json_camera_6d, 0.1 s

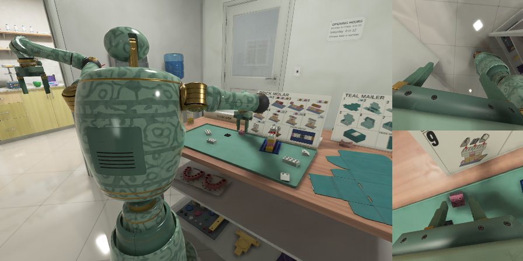R 299 -8 1203, 3 94 34, 67 23 -70, 48. L -811 -199 939, 2 94 34, 100 0 -7, 110. Base. Camera 453, -2 -94 -34
{"right": {"position": [0.299, -0.008, 1.203], "rotation": [0.739, -0.250, 0.626, 0.673, 0.235, -0.701], "gripper": 0.048}, "left": {"position": [-0.811, -0.199, 0.939], "rotation": [0.068, -0.344, 0.937, 0.997, 0.003, -0.071], "gripper": 0.110}, "base": [0.000, 0.000, 0.000]}

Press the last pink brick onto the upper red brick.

{"right": {"position": [0.300, 0.004, 1.207], "rotation": [0.738, -0.251, 0.626, 0.674, 0.235, -0.700], "gripper": 0.048}, "left": {"position": [-0.811, -0.199, 0.939], "rotation": [0.068, -0.343, 0.937, 0.997, 0.003, -0.071], "gripper": 0.110}, "base": [0.000, 0.000, 0.000]}
